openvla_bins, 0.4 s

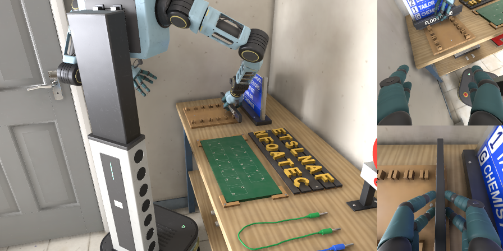R 216 -104 1567, -8 40 91, 98 -13 14, 12, tips 19 -13 131, 19 14 131, -19 14 131, -19 -14 131. L -203 -207 1573, 76 59 28, -18 60 -78, 112, tips 19 66 131, 19 -66 131, -19 -66 131, -19 66 131. Base. Camera 675, -5 -89 -45

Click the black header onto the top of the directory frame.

127 114 121 128 128 128 0 128 142 119 128 108 111 128 109 111 128 146 110 128 128 128 128 128 128 255 128 128 128 128 128 128 128 128 128 128 128 128 128 128 128
